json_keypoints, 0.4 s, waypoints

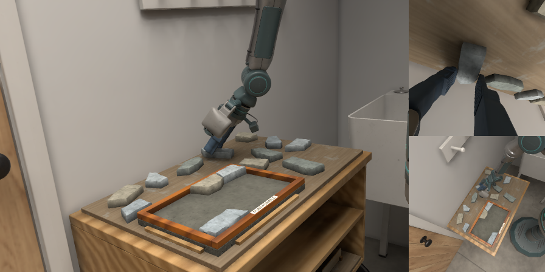R 709 7 50, 55 23 -80, -27 96 9, 41. Base. Camera 2 836 397, 63 -72 -27, -77 -64 -9
{"arm": {"points": [643.1, -21.2, 145.8, 717.7, -22.7, 47.0, 700.8, 36.0, 52.4]}, "base": [0.0, 0.0, 0.000]}

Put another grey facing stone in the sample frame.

{"arm": {"points": [621.9, -12.1, 185.4, 696.1, -9.1, 87.7, 681.5, 40.4, 91.8]}, "base": [0.0, 0.1, 0.000]}
